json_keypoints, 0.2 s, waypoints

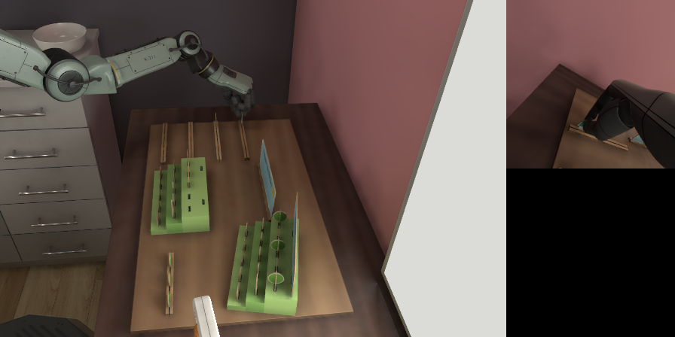R 812 -258 66, 9 -10 -99, 50 -86 13, 0, tips 19 48 148, 22 63 150, 8 53 85, -13 48 76. Base. Camera -143 -947 797, 65 43 -63, 58 -82 3
{"arm": {"points": [801.0, -245.4, 185.2, 807.1, -249.0, 65.0, 817.0, -266.2, 67.7], "thumb": [19.4, 47.6, 148.3], "index": [22.3, 62.9, 150.0], "middle": [7.7, 52.9, 85.1], "ring": [-13.4, 48.5, 75.5]}, "base": [0.0, 0.0, 0.000]}

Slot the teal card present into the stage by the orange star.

{"arm": {"points": [797.8, -246.6, 223.1, 803.7, -250.1, 102.9, 813.6, -267.3, 105.5], "thumb": [21.4, 59.6, 144.3], "index": [24.1, 51.5, 145.7], "middle": [7.7, 52.9, 81.9], "ring": [-13.4, 48.5, 72.5]}}
